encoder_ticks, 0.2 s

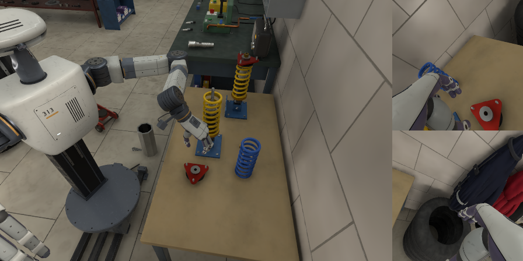R joints 129 51 -84 84 -90 98 -147, 546 -303 494, 0 0 -100, 100 0 0, 96, tips 15 -12 123, 21 106 124, 4 106 125, -13 107 122, -28 104 102. L joints 86 50 -79 114 57 -85 70, 566 200 181, -1 0 -100, -99 -14 1, 52, tips 15 -13 124, 24 -81 125, 7 -81 125, -10 -40 66, -21 -39 59. Torso joints 542. Base. Camera 838 -258 840, -35 59 -73, 86 52 0
3516,2625,1093,3005,1030,3160,380,96,15,-12,123,21,106,124,4,106,125,-13,107,122,-28,104,102,3031,2622,1144,3342,2693,1076,2844,52,15,-13,124,24,-81,125,7,-81,125,-10,-40,66,-21,-39,59,542,0,0,2048

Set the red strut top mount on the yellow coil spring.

3515,2626,1093,3006,1030,3160,381,96,15,-12,123,21,106,124,4,106,125,-13,107,122,-28,104,102,2976,2587,1101,3339,2600,1065,2961,53,15,-13,124,24,-81,125,7,-81,125,-10,-40,67,-21,-39,59,542,0,0,2048
